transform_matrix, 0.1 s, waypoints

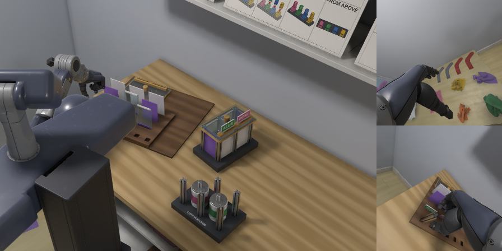R 404 -598 150, 0 0 -100, 7 -100 0, 23, tips 15 20 125, 15 73 125, 6 43 74, -10 40 66, -21 39 59. L 544 -43 337, 0 0 -100, -100 0 0, 96, tips 15 12 123, 21 -106 124, 4 -106 125, -13 -107 122, -28 -104 102. Base. Camera -668 465 1292, 39 -64 -66, -85 -53 1
right matrix: 0.998 0.065 -0.001 0.404 0.065 -0.998 -0.001 -0.598 -0.001 0.001 -1.000 0.150; gripper: 0.023; thumb: 0.015 0.020 0.125; index: 0.015 0.073 0.125; middle: 0.006 0.043 0.074; ring: -0.010 0.040 0.066; little: -0.021 0.039 0.059
left matrix: 0.000 -1.000 -0.002 0.544 -1.000 0.000 0.002 -0.043 -0.002 0.002 -1.000 0.337; gripper: 0.096; thumb: 0.015 0.012 0.123; index: 0.021 -0.106 0.124; middle: 0.004 -0.106 0.125; ring: -0.013 -0.107 0.122; little: -0.028 -0.104 0.102
base: 0.000 0.000 0.000

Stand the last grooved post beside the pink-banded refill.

right matrix: 0.998 0.064 0.000 0.404 0.064 -0.998 0.000 -0.598 0.000 0.000 -1.000 0.144; gripper: 0.018; thumb: 0.015 0.026 0.125; index: 0.015 0.069 0.126; ring: -0.010 0.040 0.065; little: -0.021 0.040 0.059
left matrix: 0.000 -1.000 -0.001 0.544 -1.000 0.000 0.001 -0.043 -0.001 0.001 -1.000 0.337
